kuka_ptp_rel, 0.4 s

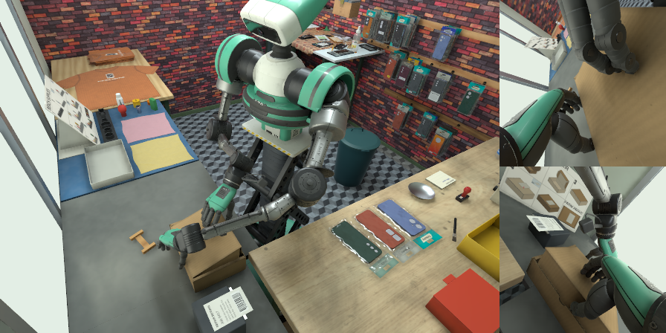R joints 21 4 -63 103 -19 -78 56, 396 126 108, 19 7 -98, 97 17 20, 60, tips 14 12 124, 21 86 125, 4 87 126, -13 82 122, -27 84 109. L joints 56 27 -66 58 99 -59 -94, 556 91 58, 25 -7 -97, 21 98 -2, 66, tips 15 -6 125, 21 -87 125, 4 -87 126, -13 -88 122, -27 -90 109. Torso joints 354. Base. Camera 761 635 869, -54 -56 -63, -73 68 2

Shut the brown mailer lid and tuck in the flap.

R: PTP_REL {A1 3.82, A2 -4.29, A3 1.62, A4 -6.51, A5 11.11, A6 -7.70, A7 -2.72}
R: GRIP(57.5)
R: SET_thumb({thumb_x 0.5, thumb_y -7.2, thumb_z 0.0})
R: SET_index({index_x -0.1, index_y 3.1, index_z 0.0})
R: SET_middle({middle_x -0.3, middle_y -2.5, middle_z 0.0})
R: SET_ring({ring_x 0.0, ring_y 5.1, ring_z 0.0})
R: SET_little({little_x 0.1, little_y 4.5, little_z 0.0})
L: PTP_REL {A1 -0.04, A2 -0.32, A3 -0.01, A4 -0.57, A5 0.06, A6 0.00, A7 -0.31}
L: GRIP(65.9)
L: SET_index({index_x -0.9, index_y 0.6, index_z 0.1})
SET_torso({t1 1.2})
